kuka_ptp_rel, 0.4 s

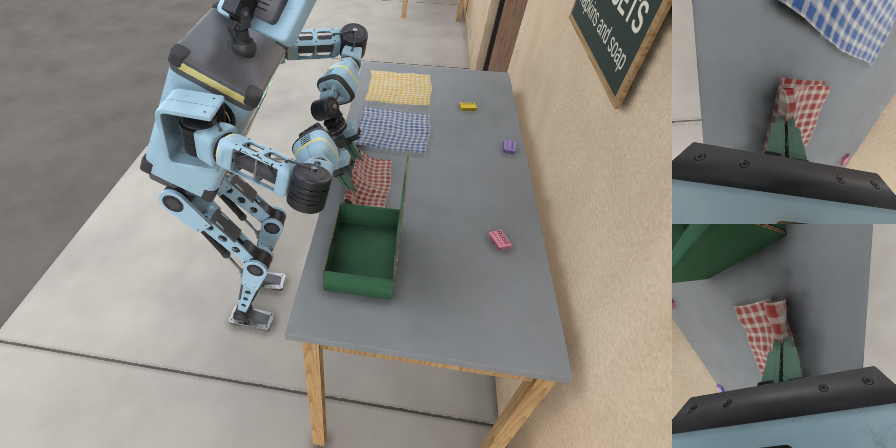R joints 113 27 -106 129 44 -89 19, 438 -80 39, 53 -1 -85, -85 2 -53, 2. L joints 120 26 -112 129 46 -84 22, 441 81 41, 53 0 -85, 85 0 53, 2. Torso joints 387. Base. Camera 569 -1158 973, -11 69 -71, 99 16 0

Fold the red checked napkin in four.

R: PTP_REL {A1 -2.73, A2 -1.58, A3 -3.46, A4 3.18, A5 -7.95, A6 -4.11, A7 5.19}
R: GRIP(0.0)
L: PTP_REL {A1 -2.92, A2 -1.75, A3 -3.00, A4 3.43, A5 -8.00, A6 -4.76, A7 5.86}
L: GRIP(0.0)
